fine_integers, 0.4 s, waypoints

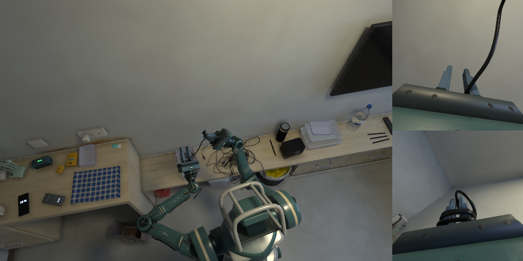R 460 -3 918, 13 71 70, 5 -71 71, 9. L 536 104 737, 93 -17 34, 1 -88 -48, 26. Base. Camera -92 217 1998, 48 -15 -86, -40 -91 -7
46043,-286,91824,2133,12042,28900,872,53566,10373,73728,-15539,5849,-23224,2630,0,0,0

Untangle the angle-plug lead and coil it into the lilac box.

46126,-400,91825,2145,12042,28885,0,53577,10344,73725,-15543,5848,-23219,2625,17,-23,-1
